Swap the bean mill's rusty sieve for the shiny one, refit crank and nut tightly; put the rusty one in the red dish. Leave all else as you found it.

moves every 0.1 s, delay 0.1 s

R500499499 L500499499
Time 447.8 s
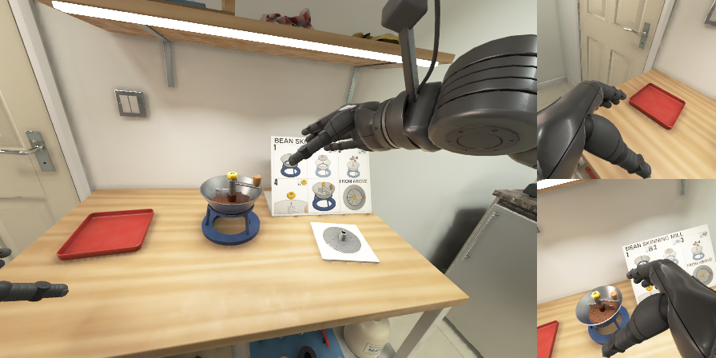C525 R519523339429562534531484594096t515488623i521606624m504606625r487607622l472604602e618519277 L424567301515565574595511471096t515512623i521394624m504394625r487393622l472396602e380555211 E465517

R500496499 L500496499
R501490498e501493500 L500490499e502498500
R501482497501500500500e502483500 L500482498501500500500e503493498
R501474497e503475499 L501474498e505487496
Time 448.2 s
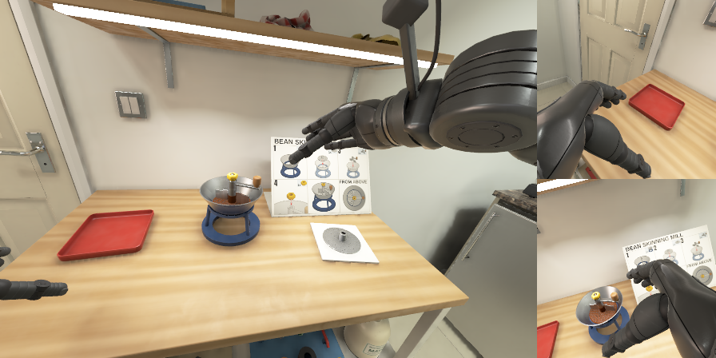C524 R519522340429561534531484594096t515488623i521606624m504606625r487607622l472604602e618519278 L423567302515565574595511471096t515512623i521394624m504394625r487393622l472396602e380556212 E465517

R501471497e501471498 L501470498e506482497
R500470499e500470498 L500471499e505481497
R499474500e501471498 L499475500e505481496
R499478500e501473499 L499478500e505481496
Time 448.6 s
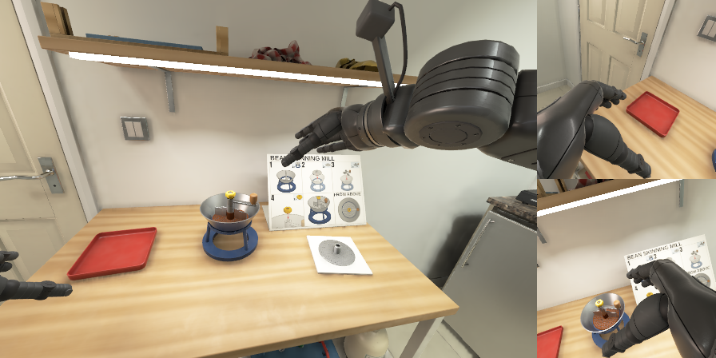C522 R515522345429561534531483594096t515488623i521606624m504606625r487607622l472604602e614519283 L419567307515565575595511471096t515512623i521394624m504394625r487393622l472396602e378560216 E465517

R499478500e501473499 L499478500e504480496
R499478500e501473499 L499478500e504480496
R499477500e500473499 L499478500e504481496
R499477500e500474500 L499477500e504481497
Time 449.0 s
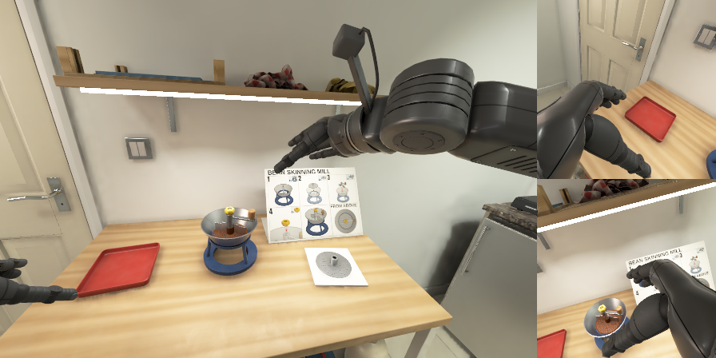C520 R512524349429561534531483594096t515488623i521606624m504606625r487607622l472604602e611519287 L416568311515565575595511471096t515512623i521394624m504394625r487393622l472396602e377562218 E465517

R498478501e500474500 L499479500e504482497
R498478501e500474501 L499479500e504482498
R498480501e500475502 L499481501e503483498
R498485501e501479504 L498485501e503486498
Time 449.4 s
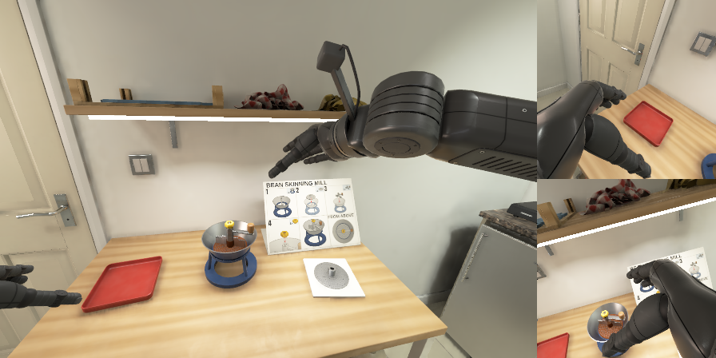C519 R509525353429561534531483594096t515488623i521606624m504606625r487607622l472604602e609518291 L414570315515565575595511471096t515512623i521394624m504394625r487393622l472396602e376565220 E465517

R498494501499500500500e501489504 L499494501499500500500e502494499
L499499500e501501501
Le500502501
hold
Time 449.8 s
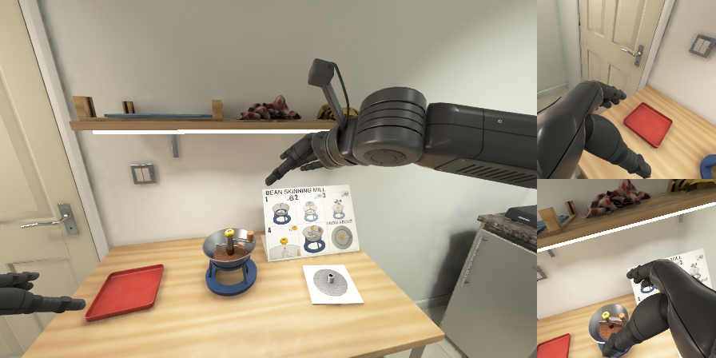C518 R508528355429562534531484594096t515488623i521606624m504606625r487607622l472604602e608519293 L413572316515565574595511471096t515512623i521394624m504394625r487393622l472396602e375568221 E465517

hold
hold
hold
Ri501500500r500494501l500499500
Ri502500500m501500500r500467498l502482507
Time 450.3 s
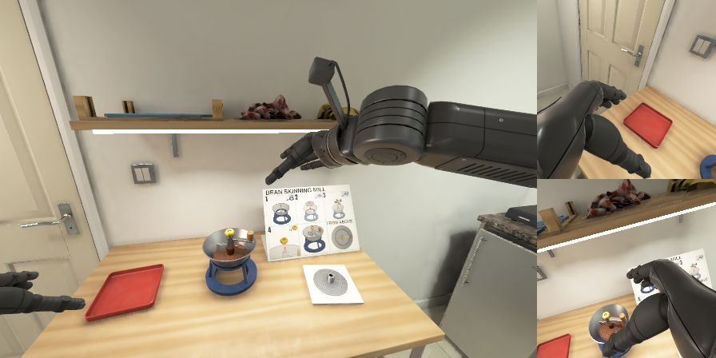C518 R508528354429562534531484594096t515488623i521606624m504606625r487605622l472604602e608519293 L413572316515565574595511471096t515512623i521394624m504394625r487393622l472396602e375568221 E465517

Rm502500500r502438474l505451500
Ri502500500m502500500r502445453l507438474
Rr503470452l505457455
Rl503485459
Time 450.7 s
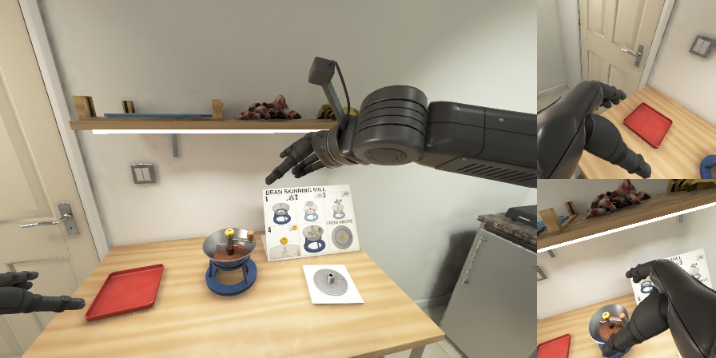C518 R508528354429562534531484594096t515488623i524605624m506606625r490540579l478539580e608519293 L413572316515565574595511471096t515512623i521394624m504394625r487393622l472396602e375568221 E465517

Rl500499480
Rl501500494
Rr500500498
Rl500501499 Li501500500r500507501l500501500
Rr500500498 Li502500500m501500500r500533498l502518507
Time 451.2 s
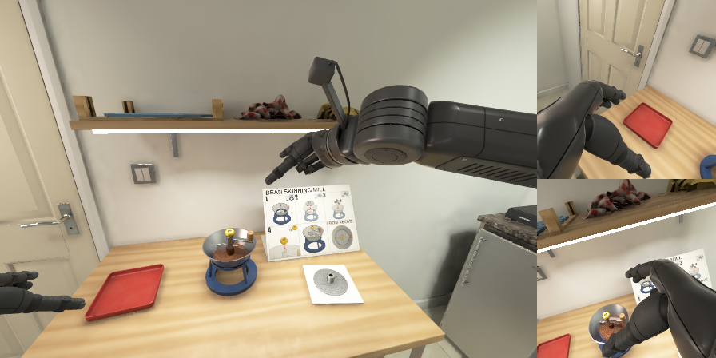C518 R508528354429562534531484594096t515488623i524605624m506606625r490539569l479538561e608519293 L413572316515565574595511471096t515512623i521394624m504394625r487393622l472396602e375568221 E465517

Lm502500500r502561474l505549500
Rr500500498 Li502500500r502554453l507562474
Rr500501499 Lr504530452l505543455
Rr500501499 Lr502507473l503515462
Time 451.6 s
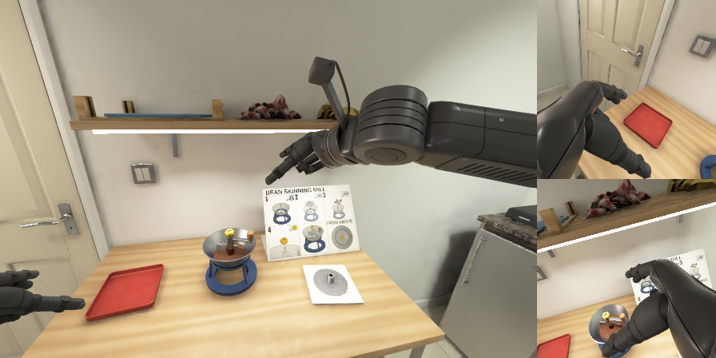C518 R508528354429562534531484594096t515488623i524605624m506606625r490539567l478539560e608519293 L413572316515565574595511471096t515512623i524395624m506394625r490457586l477456591e375568221 E465517

Lr500501492l501500480
Lr500500495
Ll501500496 B503501497
B514505486
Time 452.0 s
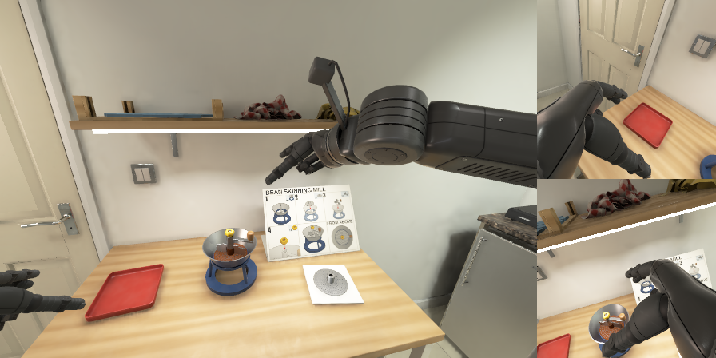C518 R508528354429562534531484594096t515488623i524605624m506606625r490540566l478539560e608519293 L413572316515565574595511471096t515512623i524395624m506394625r490460568l479461561e375568222 E465517

Ll500500499 B530510472
Lr500500499 B542514460
B546515457
B542514461
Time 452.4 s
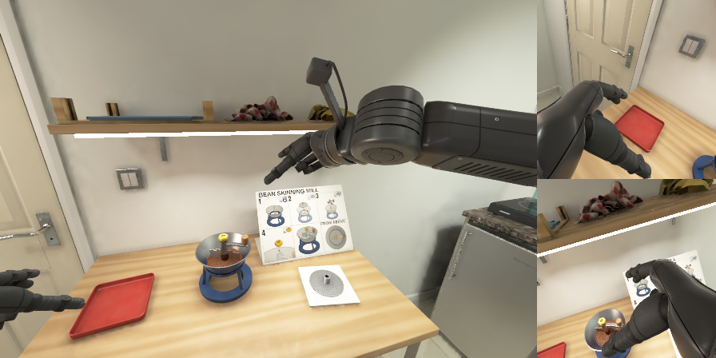C518 R507528355429562534531484594096t515488623i524605624m506606625r490540566l478539560e605518294 L412572317515565574595511471096t515512623i524395624m506394625r490460566l479461559e372568225 E465517

B529510473
hold
hold
hold
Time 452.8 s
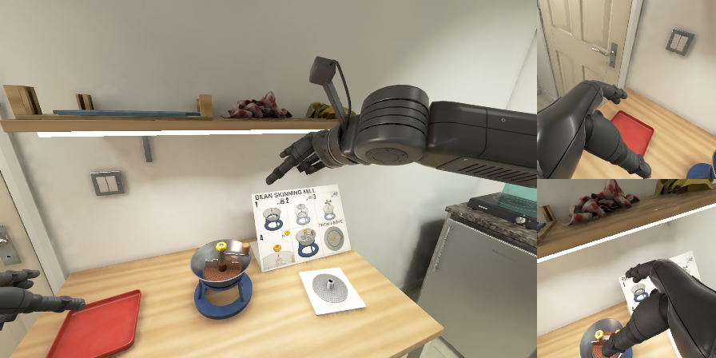C518 R509528353429562534531484594096t515488623i524605624m506606625r490540566l478539560e612520290 L414573315515566574595510471096t515512623i524395624m506394625r490460566l479461559e378567219 E465517

hold
hold
hold
hold
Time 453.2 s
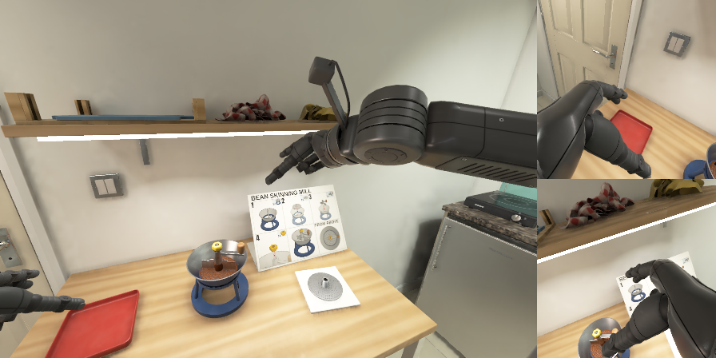C518 R508528355429562534531484594096t515488623i524605624m506606625r490540566l478539560e608519293 L413572316515565574595511471096t515512623i524395624m506394625r490460566l479461559e375568222 E465517

hold
hold
E502503
E513521
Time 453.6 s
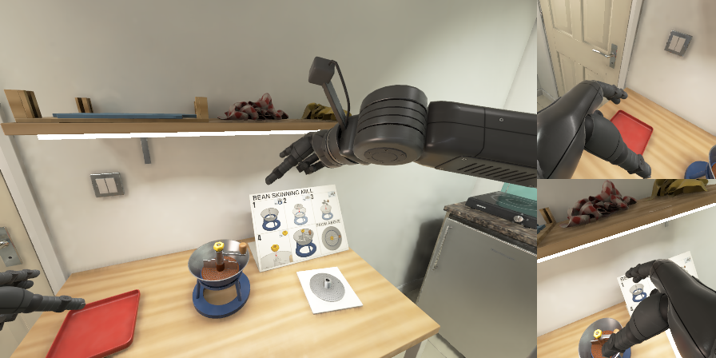C518 R508528354429562534531484594096t515488623i524605624m506606625r490540566l478539560e608519293 L413572316515565574595511471096t515512623i524395624m506394625r490460566l479461559e375568221 E465517

E531550
E548576
L499500500 E555586
E547574
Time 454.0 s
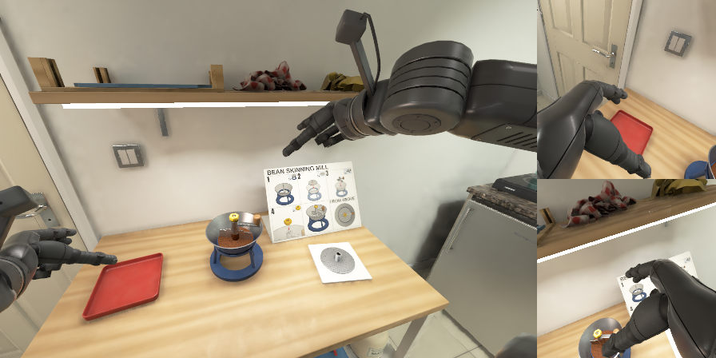C530 R524524353434562543543484589096t515488623i524605624m506606625r490540566l478539560e616515279 L425568327524565572591511459096t515512623i524395624m506394625r490460566l479461559e375564238 E473529

hold
hold
hold
hold
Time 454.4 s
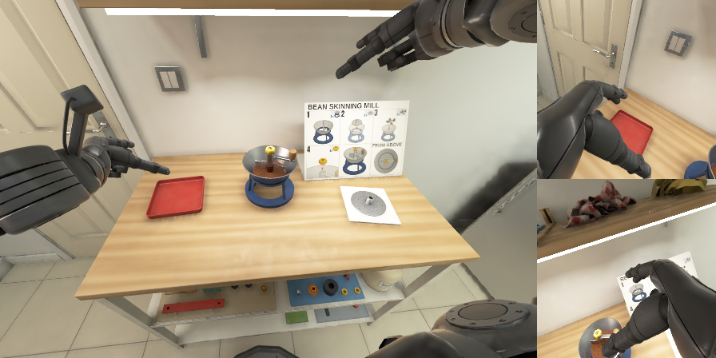C542 R540520351440562551554484583096t515488623i524605624m506606625r490540566l478539560e621511266 L438564338533565568585511448096t515512623i524395624m506394625r490460566l479461559e377560256 E480541

hold
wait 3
R501500501
R505501502499502502500
R511502504498503504500
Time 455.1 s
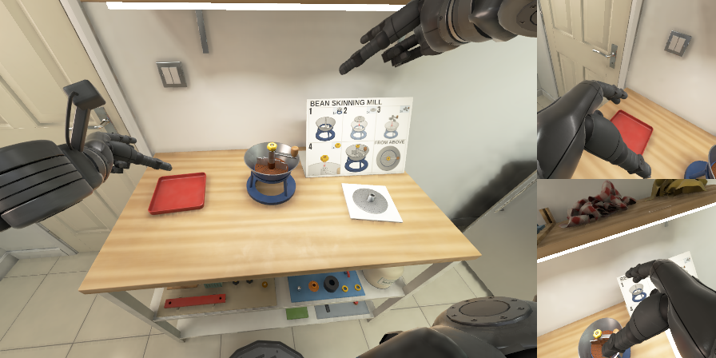C542 R541520351440561551554485582096t515488623i524605624m506606625r490540566l478539560e621512266 L438564338533565568585511448096t515512623i524395624m506394625r490460566l479461559e377560256 E480541

R516504505497505505500
R521506506496506506500e508513498
R525509507494507508500e509516498
R527512508493507510500e511521499
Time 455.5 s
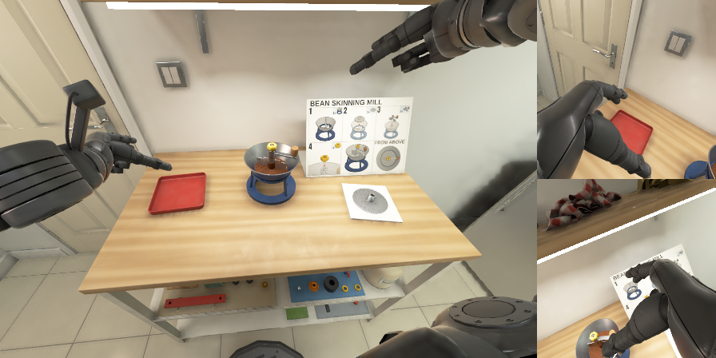C542 R548522353438559552561494579096t515488623i524605624m506606625r490540566l478539560e625517265 L438564338533565568585511448096t515512623i524395624m506394625r490460566l479461559e377560256 E480541

R529517510492508511500
R529522511491509511500
R527527511489508512500
R523531510487507513500e510533510
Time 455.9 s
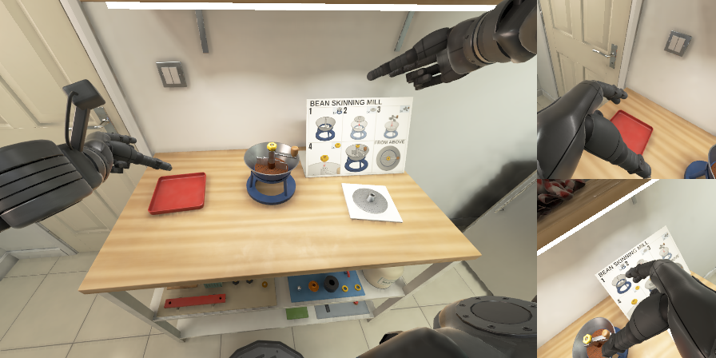C542 R559530358435556552569514571096t515488623i524605624m506606625r490540566l478539560e629528266 L438564338533565568585511448096t515512623i524395624m506394625r490460566l479461559e377560256 E480541

R518535510486506513500e509536514
R511540511484505512500e506535519
R503543511483504512500e503534522
R495545510482502511500e500536527
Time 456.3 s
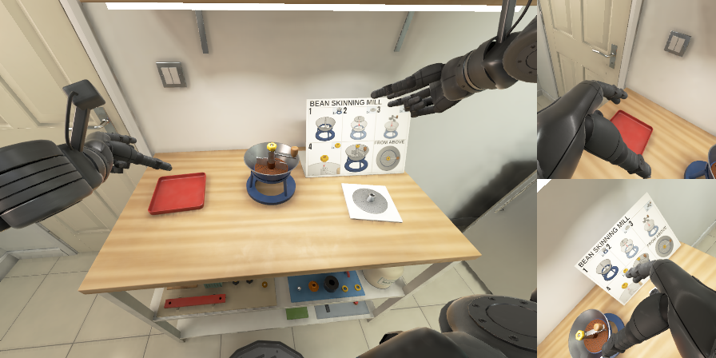C542 R565546362429554545568540561096t515488623i524605624m506606625r490540566l478539560e632542273 L438564338533565568585511448096t515512623i524395624m506394625r490460566l479461559e377560256 E480541

R486545508482500509500e496533531
R477544506482498506500e493529535
R470542504482496504500e488526538
R464539502482495502500e484521541 Le500500501
